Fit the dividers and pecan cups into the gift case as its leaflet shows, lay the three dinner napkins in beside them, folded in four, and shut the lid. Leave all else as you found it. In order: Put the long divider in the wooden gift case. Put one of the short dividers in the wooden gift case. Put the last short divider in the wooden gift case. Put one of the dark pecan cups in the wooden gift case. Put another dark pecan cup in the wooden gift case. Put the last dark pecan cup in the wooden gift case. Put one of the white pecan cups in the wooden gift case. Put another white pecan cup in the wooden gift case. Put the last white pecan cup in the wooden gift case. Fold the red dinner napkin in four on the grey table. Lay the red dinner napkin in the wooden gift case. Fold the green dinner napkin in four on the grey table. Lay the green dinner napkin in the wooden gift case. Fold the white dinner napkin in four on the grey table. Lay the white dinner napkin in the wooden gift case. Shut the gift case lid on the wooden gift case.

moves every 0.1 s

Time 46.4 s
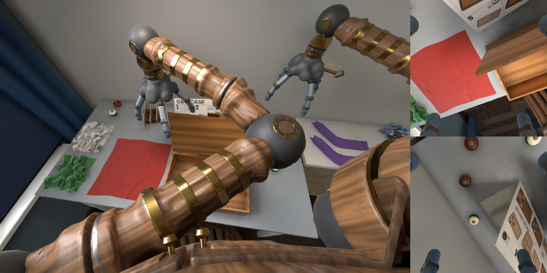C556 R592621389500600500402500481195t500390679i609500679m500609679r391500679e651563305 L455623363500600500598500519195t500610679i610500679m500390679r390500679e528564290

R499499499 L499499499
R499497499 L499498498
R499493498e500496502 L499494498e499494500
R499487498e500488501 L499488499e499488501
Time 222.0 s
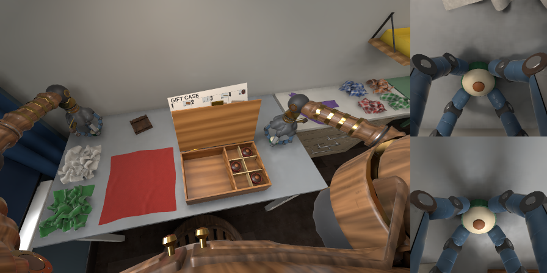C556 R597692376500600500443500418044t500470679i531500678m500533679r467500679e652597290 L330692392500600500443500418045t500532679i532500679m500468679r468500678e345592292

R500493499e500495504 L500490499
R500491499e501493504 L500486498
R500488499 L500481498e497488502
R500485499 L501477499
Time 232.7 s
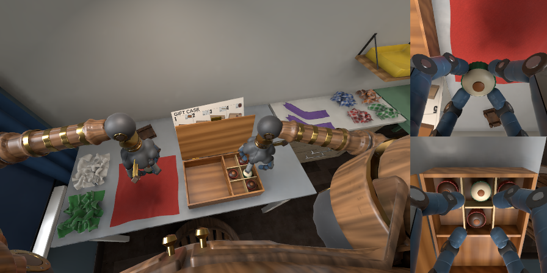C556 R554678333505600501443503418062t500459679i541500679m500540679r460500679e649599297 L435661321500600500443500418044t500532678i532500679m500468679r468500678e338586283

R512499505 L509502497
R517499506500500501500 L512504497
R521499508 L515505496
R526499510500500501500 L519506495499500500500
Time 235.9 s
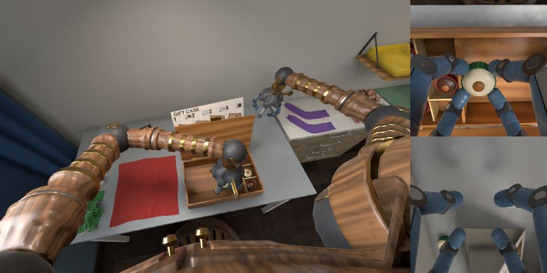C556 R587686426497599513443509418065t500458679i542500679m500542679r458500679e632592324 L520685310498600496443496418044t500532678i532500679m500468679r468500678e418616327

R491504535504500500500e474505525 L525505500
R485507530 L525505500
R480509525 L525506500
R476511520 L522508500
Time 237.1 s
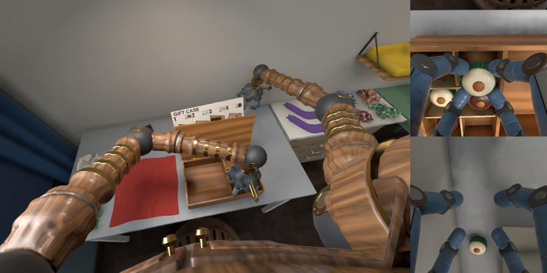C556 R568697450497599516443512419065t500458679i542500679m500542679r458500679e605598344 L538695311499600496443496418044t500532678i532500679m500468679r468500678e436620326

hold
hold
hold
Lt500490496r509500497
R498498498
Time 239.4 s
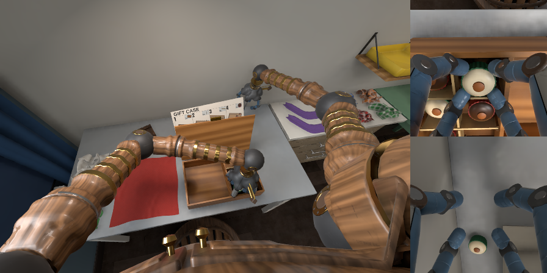C556 R567697450497599517443512419065t500458679i542500679m500542679r458500679e605597344 L538703311499600496443496418044t500532679i532500679m500468679r467500679e436623324

Li501500500m500499500r499500500
Lt500502500i502501500m500499500r498500500
Lt500502500i503501500m500498500r497500500
Lt500503500i504501500m500497500r496501500
Lt500503500i506501500m500495500r495501500
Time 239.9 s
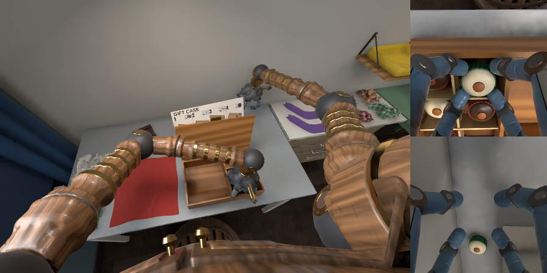C556 R567697450497599517443512419065t500458679i542500679m500542679r458500679e605597344 L538702311499600496443497418050t500535679i533499678m500466679r466500678e436623324

Li507501501m500495500r494501501
Li507501501m500494500r493501501
Li508502502
L499499499i509502502m499495501r492501502
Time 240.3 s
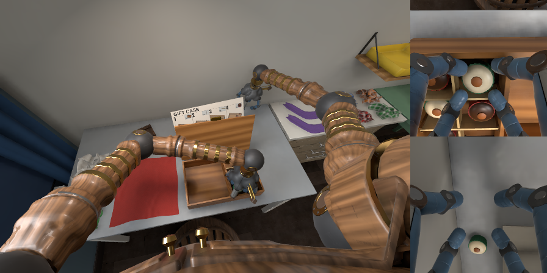C556 R567697450497599517443512419065t500458679i542500679m500542679r458500679e605597344 L538702311499600496443496418054t500537679i533498677m501463677r465499677e436623324

L499498499i510503503
L499498499m498495502r491502503
Li509504503
Lm497495502
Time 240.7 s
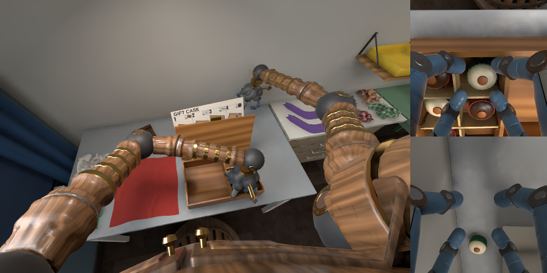C556 R567697450497599517443512419065t500458679i542500679m500542679r458500679e605597344 L538702311499600496443497418056t500537679i537499678m501462678r462500678e436623324

hold
L498500498
Lm497496502
Li507504502
L499499498
L499496499
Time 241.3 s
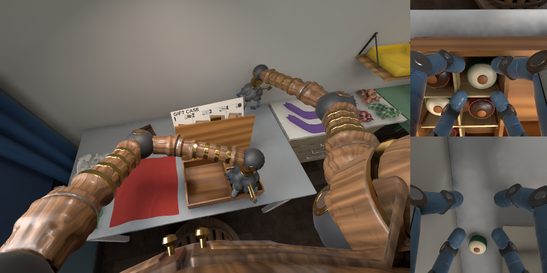C556 R567697450497599517443512419065t500458679i542500679m500542679r458500679e605597344 L538701311499600497443497418057t500537679i539500679m499461679r460500679e436623324

L498492498i506504502
L498488498e502492504
L499487498i502502501m501502499r499501501
L500490499i498499499m502503499r504499499
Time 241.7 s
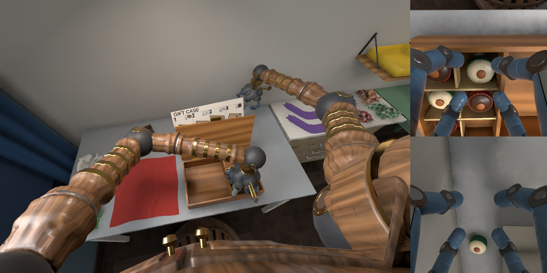C556 R567697450497599517443512419065t500458679i542500679m500542679r458500679e605597344 L538697311499600497443497418058t500537679i543503681m498459680r457501680e436621325

L500494499t500501500i495497499m502503499r505499499
Li495497499
L499498499
hold
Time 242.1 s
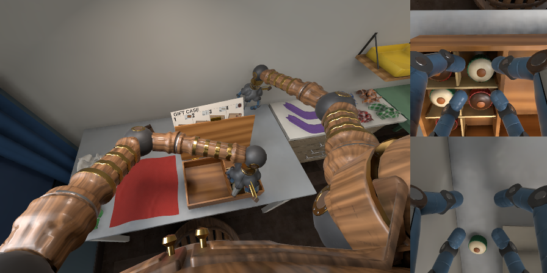C556 R567697450497599517443512419065t500458679i542500679m500542679r458500679e605598344 L538696311499600496443496418057t500538679i538500679m500461679r461501679e436620325

hold
R499499499 L498498499
R498500499 L496496499
R497501499 L494493499
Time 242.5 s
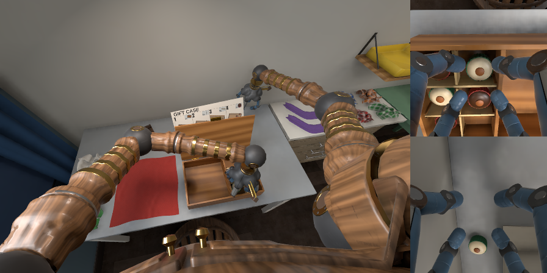C556 R567698450497599517443512419065t500458679i542500679m500542679r458500679e605598344 L537695311499600496443497418057t500538679i538500679m500461679r461501679e435620326

R496502499 L491490500
R495503499 L488486500
R495504499 L485482499
R494506499499501500500 L481481500e484491505
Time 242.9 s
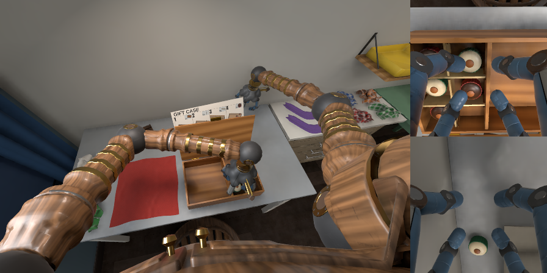C556 R565700451497599516443512419065t500458679i542500679m500542679r458500679e603599345 L532688311499600497443497418057t500538679i538500679m500461679r461500679e430618327

R493507499 L477481500
R491508499499500499500 L471485500
R491508499 L466491499
R490507499 L463495499e466495497
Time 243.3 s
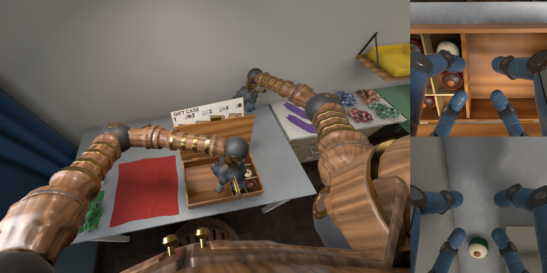C556 R562704451497599515443511419065t500458679i542500679m500542679r458500679e599601347 L518682312500600497443497418057t500538679i538500679m500461679r461500679e418616327

R490506499500500500500 L463497499500500501500
R491505499499500500500 L463497499
R490504498 L463497499
R488502497 L462496499
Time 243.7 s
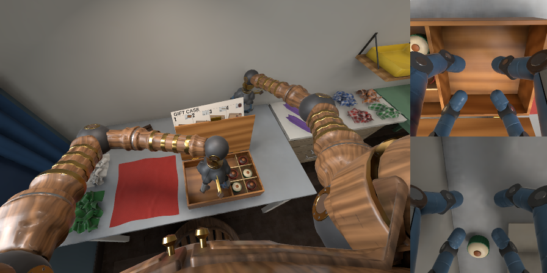C556 R558707451497599514443510419065t500458679i542500679m500542679r458500679e594602348 L502681312499600497443497418057t500538679i538500679m500461679r461500679e401614323

R488501497 L462497498501500500500e463491490
R487500497 L463497498
R487500496 L463497499500500501500
R487499496 L462497499
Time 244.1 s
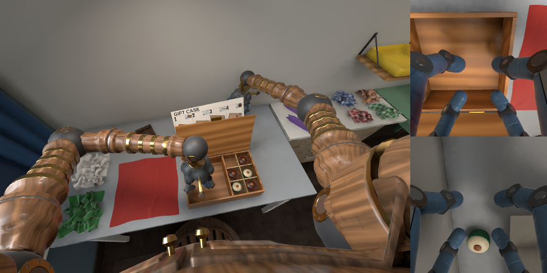C556 R552707450497599514443510419065t500458679i542500679m500542679r458500679e593603349 L486680312500600498443498418057t500538679i538500679m500461679r461500679e384611318

R487499496 L463497499
R486499496 L463497499e464487482
R486499496 L462497499e464484481
R487499497 L462497498
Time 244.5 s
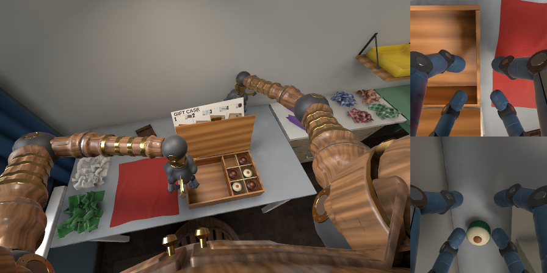C556 R547708449497599514443510419065t500458679i542500679m500542679r458500679e591604349 L469679312499600498443498418057t500538679i538500679m500461679r461500679e368606309

R487499497 L463497499501500500500
R486499496 L463497499
R486499496e489498505 L462496499
R487499496 L463496499
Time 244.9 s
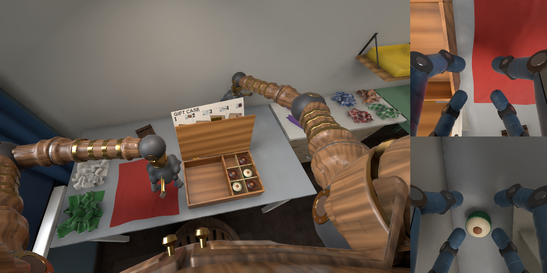C556 R541708448497599514443510419065t500458679i542500679m500542679r458500679e589603350 L453677312500600499443499418057t500538679i538500679m500461679r461500679e352600297

R488498496 L463497499
R487499496 L463497499e473480471
R487499497 L463497499e475480470
R488499497 L465497499e477481470
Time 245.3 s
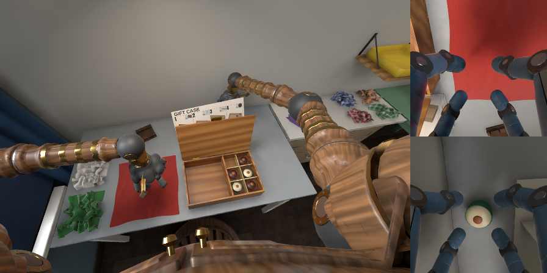C556 R535708447497599514443510419065t500458679i542500679m500542679r458500679e586603351 L436676312500600499443499418057t500538679i538500679m500461679r461500679e340592283

R489499496 L468497498501500500500e481483471
R491500497 L472497499
R492500497 L477498499
R494499498 L482498499
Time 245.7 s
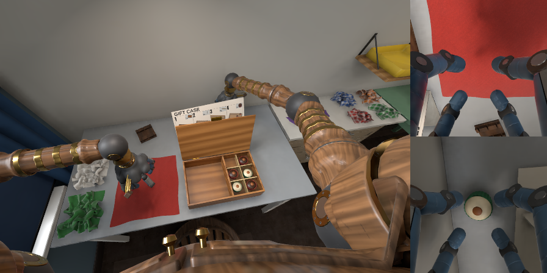C556 R531708447497599514443510419065t500458679i542500679m500542679r458500679e585604352 L425675312500600500442500418057t500538679i538500679m500461679r461500679e332585270

R495499498 L486498499
L491499500
R499499498 L495499499
L498499499
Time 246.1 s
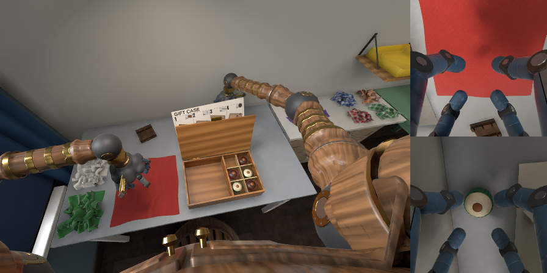C556 R530708446497599514443510419065t500458679i542500679m500542679r458500679e584604352 L421675312500600500442500418057t500538679i538500679m500461679r461500679e330583266

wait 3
R500499499
hold
R501500499 L502500499
hold
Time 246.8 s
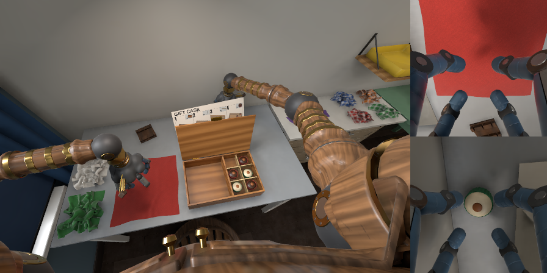C556 R530708446497599514443510419065t500458679i542500679m500542679r458500679e584604352 L421675313500600500443500418057t500538679i538500679m500461679r461500679e330583266

R501499499
L501499499
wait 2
R501500499
R501502500
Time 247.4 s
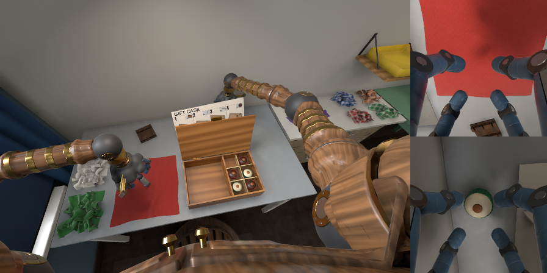C556 R530709447497599514443510419065t500458679i542500679m500542679r458500679e584604352 L421675313500600500443500418057t500538679i538500679m500461679r461500679e330583266

R500506501
R500509501
R501511500
R501511500
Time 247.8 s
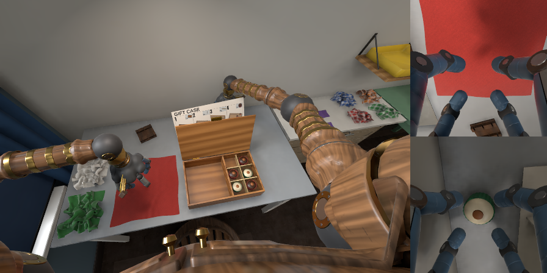C556 R530713447497599513443509419065t500458679i542500679m500542679r458500679e581606352 L421675313500600500443500418057t500538679i538500679m500461679r461500679e330583266

R500510500
R500509500
R501507499
R500503499
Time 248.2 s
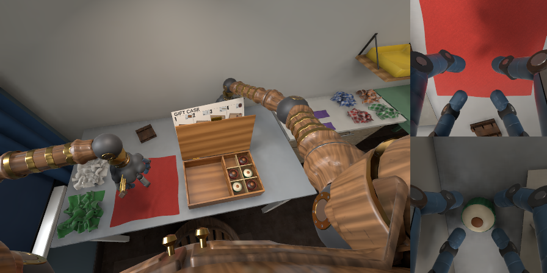C556 R530717448497599514443510419065t500458679i542500679m500542679r458500679e578608352 L421675312500600500443500418057t500538679i538500679m500461679r461500679e330583266

R500500499
hold
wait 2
R501499499t500505500i496500500m500495500r505500500
hold
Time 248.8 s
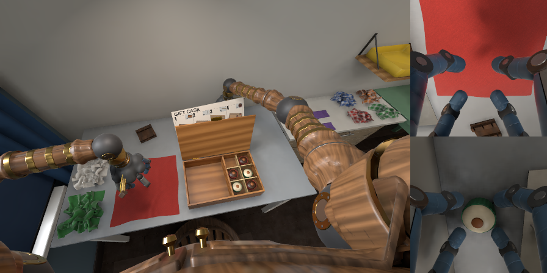C556 R530718448497599514443510419060t500460679i541500679m500540679r460500679e577609352 L421675313500600500443500418057t500538679i538500679m500461679r461500679e330583266

Rt500505500i496500500m500495500r505500500
Rt500505500i495500500m500495500r505500500
Rt500505500m500495500r505500500
Rt500505500i495500500m500495500r505500500
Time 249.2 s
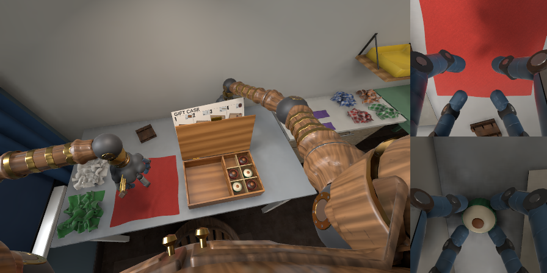C556 R530718448497599514443510419048t500467679i535500679m500534679r466500679e577609352 L421675313500600500443500418057t500538679i538500679m500461679r461500679e330583266

Rt500505500i495500500m500495500r505500500
Rt500500499i495500500m500499500r506500500
Rt500503499i498500499m500496499r503500499
Rt500506497i494500497m500492496r507500496
Rt500509496i489500495m500487494r512500494
Rt500509496i488500495m500487494r512500494
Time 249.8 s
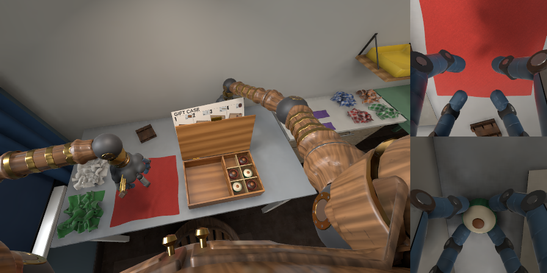C556 R530718448497599514443510419044t500468679i533500679m500532679r469500679e577609352 L421675313500600500443500418057t500538679i538500679m500461679r461500679e330583266

hold
Rr511500495
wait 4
R501496498
R501494498
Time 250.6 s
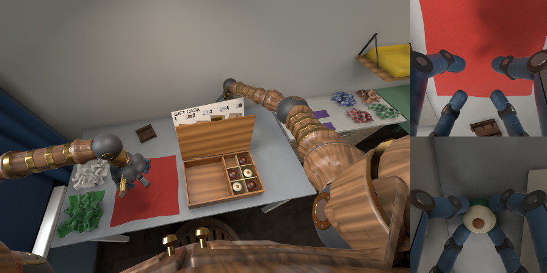C556 R530717448497599514443510419044t500468679i533500679m500532679r469500678e578608352 L421675312500600500443500418057t500538679i538500679m500461679r461500679e330583266

R501490498
R502486498
R506484498e506491503
R511485499
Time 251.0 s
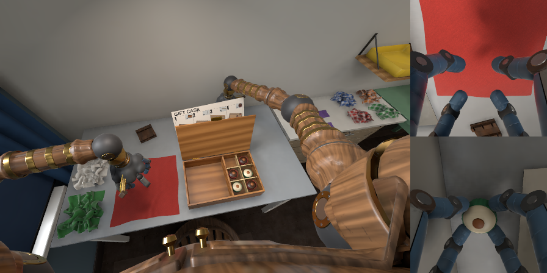C556 R531712447497599514443510419044t500468679i533500679m500532679r469500678e582606352 L421675312500600500443500418057t500538679i538500679m500461679r461500679e330583266

R522489502
R531494504
R536497504
R539497504
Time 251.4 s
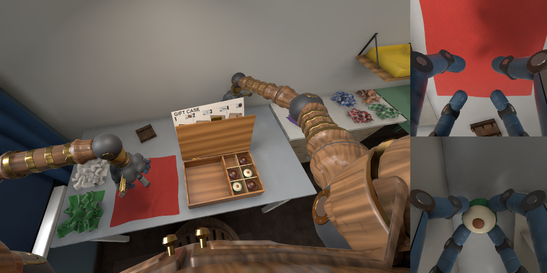C556 R544709449497599514443510419044t500468679i533500679m500532679r469500678e589604350 L421675312500600500443500418057t500538679i538500679m500461679r461500679e330583266

R540496505e509496498
R540496506
R539495506
R539496504
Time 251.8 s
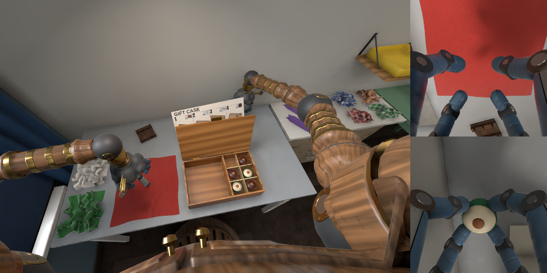C556 R561708452497599514443510419044t500468679i533500679m500532679r469500678e594603348 L421675313500600500443500418057t500538679i538500679m500461679r461500679e330583266

R538496502
R536495498
R527490486e524494491
R520486474
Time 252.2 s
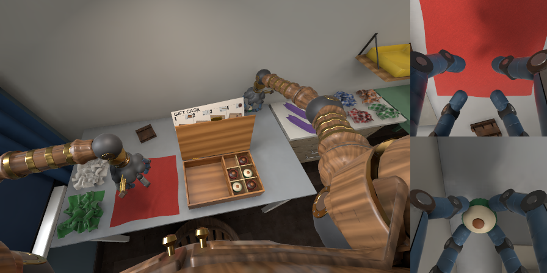C556 R576706450497599514443510419044t500468679i533500679m500532679r469500678e603602344 L421675312500600500443500418057t500538679i538500679m500461679r461500679e330583266

R517484467499500500500
R515484465
R514484465
R514484466498500500500e529493478
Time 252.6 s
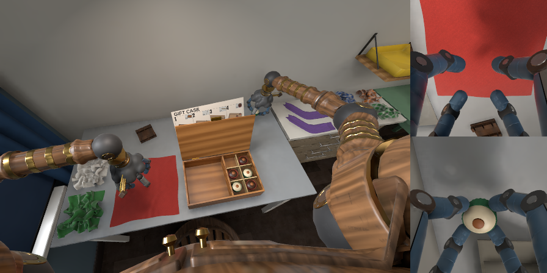C556 R582700438497599514443510419044t500468679i533500679m500532679r469500678e621600333 L421675313500600500443500418057t500538679i538500679m500461679r461500679e330583266

R514484465e526491481
R514484465498500501500e526492478
R514485465498500501500e524494477
R514485464498500501500e522494477
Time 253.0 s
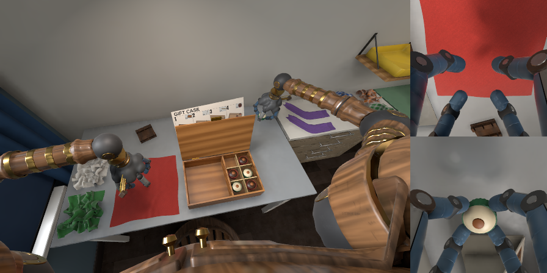C556 R590692421497599512443508419044t500468679i533500679m500532679r469500678e635596321 L421675313500600500443500418057t500538679i538500679m500461679r461500679e330583266

R510488463e520495477
R505491462
R502494460
R501496459
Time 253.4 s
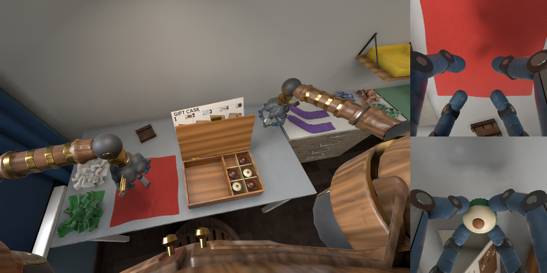C556 R593689405497599512443508418044t500468679i533500679m500532679r469500678e645594308 L421675313500600500443500418057t500538679i538500679m500461679r461500679e330583267

R500496459
R500496460e513497476
R500496460t500508497i488500494
R500496459
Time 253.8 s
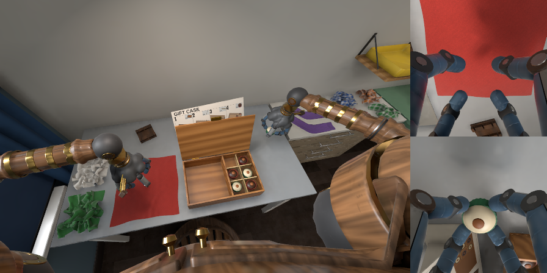C556 R593687387497599511443508418044t500468679i533500678m500532679r469500678e652594294 L421675313500600500443500418057t500538679i538500679m500461679r461500679e330583267

R500496459
R501496460
R501496460
R500496459
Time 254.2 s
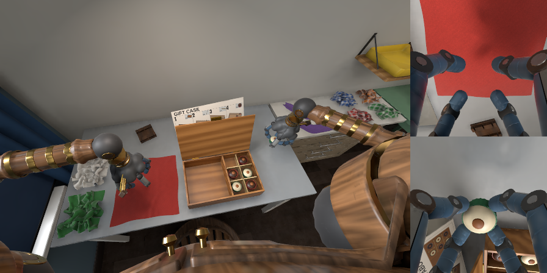C556 R593686369497599511443507418044t500468679i533500678m500532679r469500678e657593280 L421675313500600500443500418057t500538679i538500679m500461679r461500679e330583267

R500496460
R498497461
R489498469
R478498478
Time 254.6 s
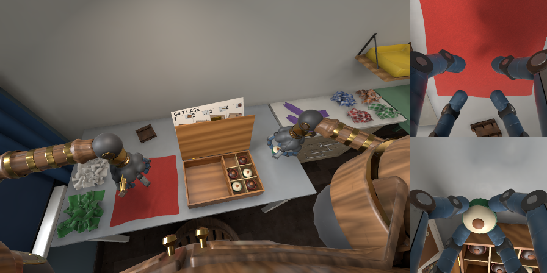C556 R591685353496599511443507418044t500468679i533500678m500532679r469500678e659592268 L421675313500600500443500418057t500538679i538500679m500461679r461500679e330583267

R468499487
R462501492
R460501493
R460500493499500500500
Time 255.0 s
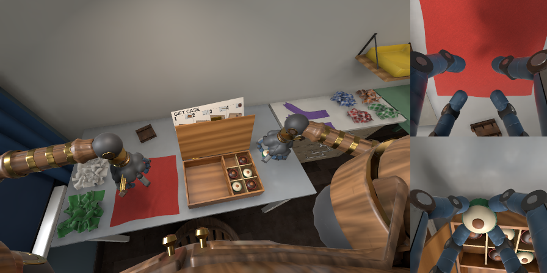C556 R578685349497599511443507418044t500468679i533500678m500532679r469500678e656597275 L421675313500600500443500418057t500538679i538500679m500461679r461500679e330583267

R460500493
R460500493
R460500493
R461501494
